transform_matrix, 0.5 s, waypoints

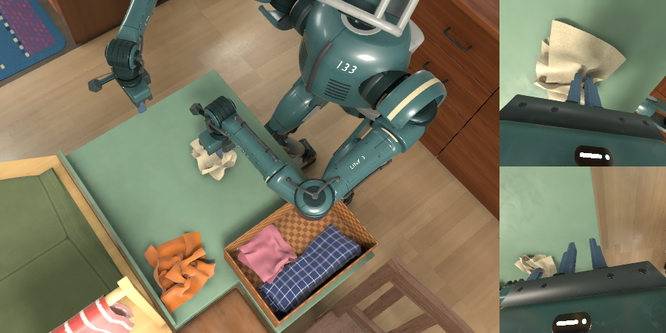R 517 -257 112, 0 0 -100, 0 -100 0, 25. L 393 -56 15, -1 0 -100, -100 0 1, 8. Base. Camera 734 437 1212, -28 -31 -91, -79 61 4
right matrix: 1.000 -0.004 -0.002 0.517 -0.004 -1.000 -0.002 -0.257 -0.002 0.002 -1.000 0.112; gripper: 0.025
left matrix: 0.003 -1.000 -0.007 0.393 -1.000 -0.003 -0.005 -0.056 0.005 0.007 -1.000 0.015; gripper: 0.008
base: 0.000 0.000 0.000

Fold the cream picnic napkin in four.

right matrix: 1.000 -0.004 -0.003 0.518 -0.004 -1.000 -0.002 -0.257 -0.003 0.002 -1.000 0.112
left matrix: 0.005 -1.000 -0.007 0.396 -1.000 -0.005 -0.006 -0.055 0.006 0.007 -1.000 0.010; gripper: 0.006
